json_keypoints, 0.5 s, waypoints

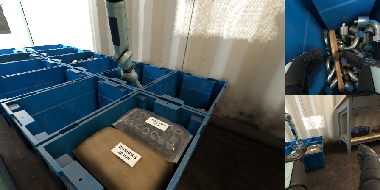R 635 -57 515, 17 98 -11, 96 -19 -19, 152, tips 0 -92 177, 15 90 178, -15 90 178. L 55 911 191, -21 54 -82, 97 0 -24, 58, tips 0 42 176, 15 -39 179, -15 -38 178. Camera 591 273 567, -52 72 -47, 80 60 4
{"right": {"points": [614.9, -174.6, 528.9, 552.3, -40.8, 531.5, 718.4, -73.4, 499.3], "thumb": [0.0, -91.7, 176.7], "index": [15.2, 90.1, 178.2], "middle": [-15.2, 90.1, 178.2]}, "left": {"points": [80.2, 846.9, 289.6, 92.9, 911.5, 182.0, 17.5, 911.1, 200.9], "thumb": [0.0, 41.5, 176.4], "index": [15.2, -39.1, 178.6], "middle": [-15.2, -38.3, 178.4]}}

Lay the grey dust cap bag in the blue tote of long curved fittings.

{"right": {"points": [614.9, -174.4, 529.1, 552.3, -40.6, 531.5, 718.4, -73.2, 499.4]}, "left": {"points": [76.3, 848.8, 416.7, 130.5, 892.3, 302.5, 16.2, 915.7, 317.8], "thumb": [0.0, 61.8, 176.5], "index": [15.2, -61.4, 178.0], "middle": [-15.2, -60.0, 177.8]}}
